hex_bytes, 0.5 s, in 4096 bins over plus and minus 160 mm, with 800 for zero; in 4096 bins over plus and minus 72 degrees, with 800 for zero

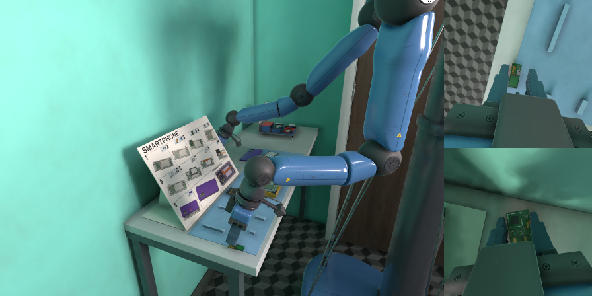R -83 489 1164, -54 84 4, 8 0 100, 37. L 7 488 572, -31 95 11, 33 0 94, 30. Base. Camera 1309, -2 36 93, 100 5 0

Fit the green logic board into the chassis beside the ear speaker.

4DD76D48C800800800A54800800800800800800AEA800800800
